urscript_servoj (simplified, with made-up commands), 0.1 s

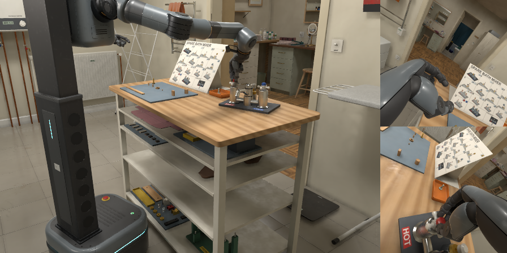R joints 14 73 -14 77 106 -66 -62, 526 -510 985, -1 -1 -100, 65 76 -1, 10, tips 16 30 123, 24 58 125, 6 56 124, -14 43 57. L joints 1 72 -3 96 131 -36 11, 585 359 1109, 19 -91 -38, -98 -21 0, 19, tips 17 -22 124, 26 -71 125, 6 -44 75, -13 -40 67. Torso joints 780. Base. Camera -808 -1314 1288, 73 60 -34, 63 -78 -1
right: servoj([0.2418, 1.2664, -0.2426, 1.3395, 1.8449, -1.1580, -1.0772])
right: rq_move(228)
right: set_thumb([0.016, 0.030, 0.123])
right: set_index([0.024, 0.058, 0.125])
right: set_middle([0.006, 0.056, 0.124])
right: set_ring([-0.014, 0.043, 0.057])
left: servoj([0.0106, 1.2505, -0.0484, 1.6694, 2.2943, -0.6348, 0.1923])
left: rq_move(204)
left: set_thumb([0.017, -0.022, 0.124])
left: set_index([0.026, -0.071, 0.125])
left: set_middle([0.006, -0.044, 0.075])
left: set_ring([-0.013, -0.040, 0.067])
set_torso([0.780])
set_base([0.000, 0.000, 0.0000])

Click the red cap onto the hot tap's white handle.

right: servoj([0.2536, 1.2501, -0.2547, 1.3142, 1.8382, -1.1632, -1.0897])
right: rq_move(255)
right: set_thumb([0.018, 0.049, 0.118])
right: set_index([0.024, 0.049, 0.122])
right: set_middle([0.006, 0.048, 0.121])
right: set_ring([-0.013, 0.043, 0.057])
left: servoj([0.0201, 1.2527, -0.0583, 1.6697, 2.2892, -0.6302, 0.1997])
left: set_thumb([0.017, -0.021, 0.123])
left: set_index([0.026, -0.072, 0.125])
left: set_ring([-0.013, -0.040, 0.066])
set_base([0.000, 0.000, 0.0003])
